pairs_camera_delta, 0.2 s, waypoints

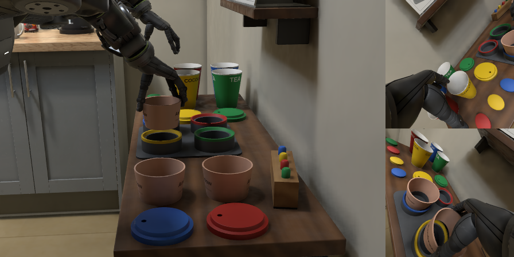R -72 -55 1052, 1 95 30, 83 -18 53, 81, tips 13 -13 102, 18 90 104, 3 83 106, -11 81 102, -24 81 89. L -99 -232 1400, 1 95 30, -98 -4 17, 81, tips 13 10 103, 18 -89 104, 3 -90 105, -11 -90 102, -24 -88 86. Base. Camera 370, -1 -95 -30

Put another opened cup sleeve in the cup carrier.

R: position x=-2 y=+14 z=+3 rotation rx=-1.2 ry=+0.0 rz=+0.0 grip=-9 thumb thumb_x=-1 thumb_y=+12 thumb_z=+3 index index_x=+0 index_y=-6 index_z=+2 middle middle_x=+0 middle_y=-5 middle_z=+0 ring ring_x=+0 ring_y=-3 ring_z=+1 little little_x=+0 little_y=+0 little_z=+0 | L: position x=+0 y=+0 z=+0 rotation rx=+0.1 ry=+0.0 rz=+0.0 | base forward=+0 left=+0 turn_left=+0.0
